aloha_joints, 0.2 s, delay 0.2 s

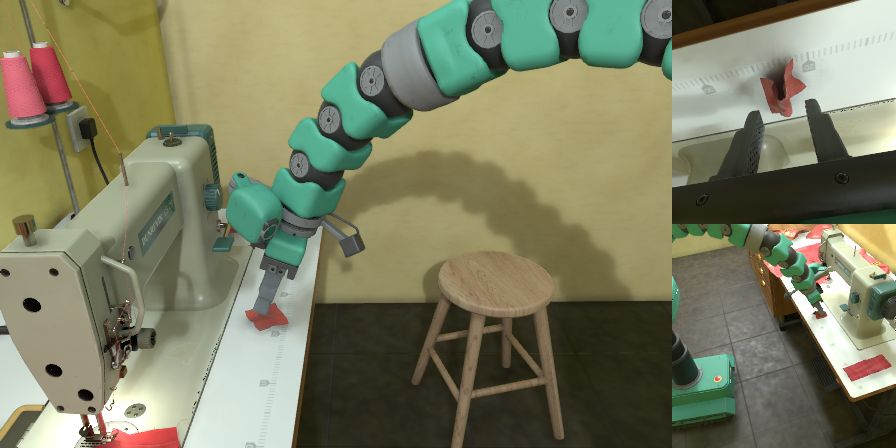R joints 13 20 5 14 10 14 -39, 768 -201 805, 39 6 -92, -16 99 0, 40. Torso joints 243. Camera 513 447 1250, 20 -88 -44, -98 -20 -4
[0.221, 0.357, 0.093, 0.244, 0.180, 0.248, -0.674, 0.36, 0.243]

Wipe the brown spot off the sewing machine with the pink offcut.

[0.256, 0.318, 0.073, 0.247, 0.125, 0.299, -0.612, 0.36, 0.243]
